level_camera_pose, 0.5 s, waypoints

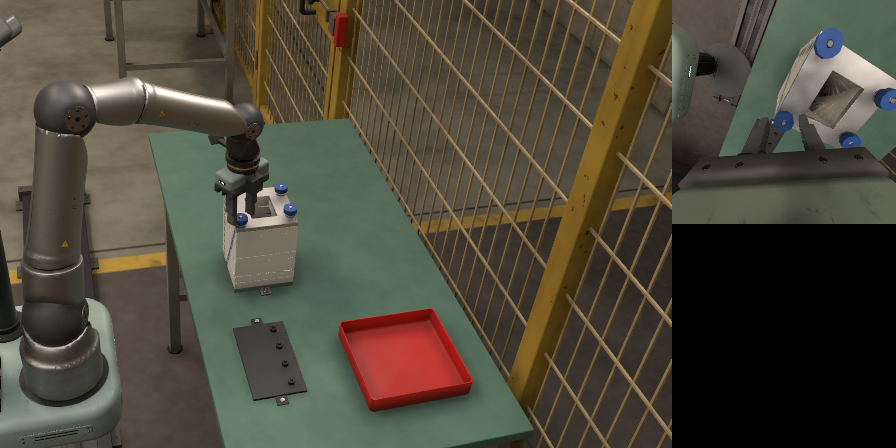R -98 1067 1394, 0 100 0, 65 0 76, 42. Base. Camera 1281, 6 61 79, 100 -10 0
R475767598500600500565500576042 B500500500

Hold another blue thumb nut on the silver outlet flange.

R483762610500600500546500589042
